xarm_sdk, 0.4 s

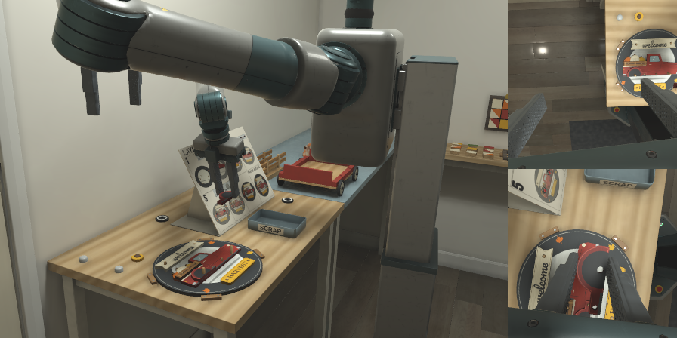R 371 18 202, -4 -32 -95, -99 10 0, 39. L 485 331 479, 0 0 -100, 0 -100 0, 128. Base. Camera -116 1121 636, 33 -90 -29, -93 -36 2
right.set_servo_cartesian([371.3, 18.5, 202.0, 179.9, -18.5, -96.0])
right.set_gripper_position(257)
left.set_servo_cartesian([484.9, 331.0, 478.9, 179.9, 0.1, 0.0])
left.set_gripper_position(850)
base.move(0.0, 0.0, 0.0)

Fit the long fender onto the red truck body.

right.set_servo_cartesian([368.8, 19.5, 84.3, 180.0, -18.0, -95.9])
right.set_gripper_position(190)
left.set_servo_cartesian([485.3, 330.2, 478.8, 179.9, 0.1, 0.0])
base.move(0.0, 0.1, 0.0)
